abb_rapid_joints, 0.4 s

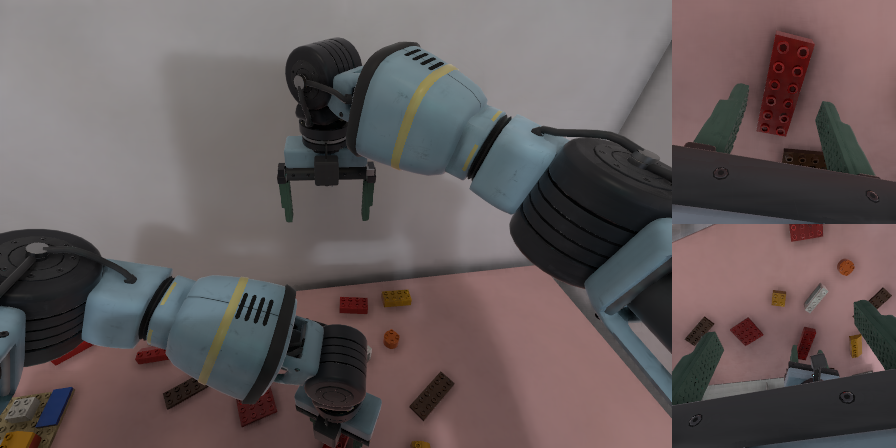R joints 115 0 -79 51 -94 101 -129, 594 -4 313, 0 0 -100, 0 -100 0, 110. L joints 104 7 -115 101 77 -66 72, 369 -13 51, 0 -1 -100, -44 -90 1, 58. Torso joints 449. Base. Camera 174 -3 633, 77 -3 -63, -3 -100 0
T_ROB_R: MoveAbsJ [114.7,-0.3,-79.2,50.9,-94.2,100.5,-128.8], vmax, fine, tool0;
T_ROB_R: g_MoveTo 110.0;
T_ROB_L: MoveAbsJ [103.9,7.5,-115.0,100.8,76.6,-66.0,71.5], vmax, fine, tool0;
T_ROB_L: g_MoveTo 57.6;
Set_torso [448.8];
Set_base [0.0,0.0,0.0];

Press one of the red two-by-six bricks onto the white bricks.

T_ROB_L: MoveAbsJ [101.0,7.1,-116.5,98.2,74.1,-64.3,70.3], vmax, fine, tool0;
